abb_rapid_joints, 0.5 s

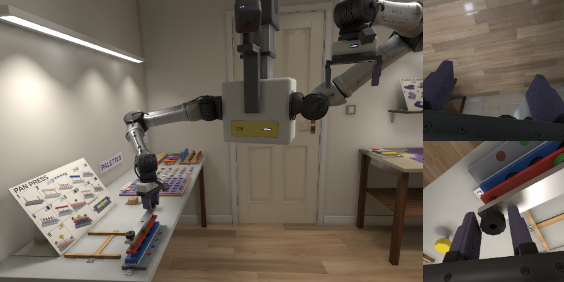R joints 72 71 -104 119 69 -67 -35, 380 -355 905, 0 0 -100, 100 -1 0, 37. L joints -3 126 28 120 132 -90 41, 342 336 1348, 0 0 -100, 0 -100 0, 94. Torso joints 573. Base. Camera 1069 288 1333, -88 -44 -19, -44 90 -5
T_ROB_R: MoveAbsJ [71.8,70.5,-103.6,119.4,68.5,-67.0,-35.3], vmax, fine, tool0;
T_ROB_R: g_MoveTo 36.9;
T_ROB_L: MoveAbsJ [-2.9,125.6,28.4,120.4,132.4,-90.0,40.6], vmax, fine, tool0;
T_ROB_L: g_MoveTo 94.0;
Set_torso [573.1];
Set_base [0.0,0.0,0.0];

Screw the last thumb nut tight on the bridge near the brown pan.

T_ROB_R: MoveAbsJ [76.1,70.3,-108.7,119.7,68.7,-65.1,-99.1], vmax, fine, tool0;
T_ROB_L: MoveAbsJ [-2.9,125.6,28.4,120.3,132.4,-90.1,40.6], vmax, fine, tool0;
